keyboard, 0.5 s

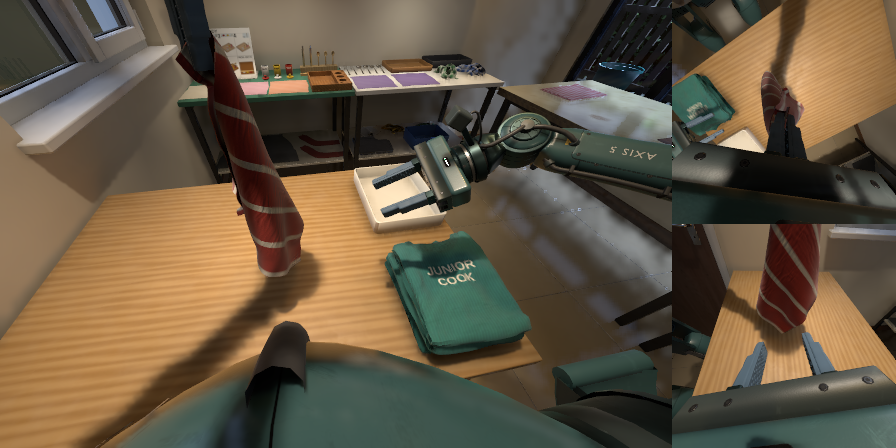R 84 268 325, -88 47 -3, -17 -26 95, 50. L -149 62 310, -7 99 -8, -83 -2 55, 2. Base. Head -10 46. Camera 1316, 0 72 69, 100 0 0

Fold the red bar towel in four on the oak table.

L> d6 s5 i4 q20 l2 x1
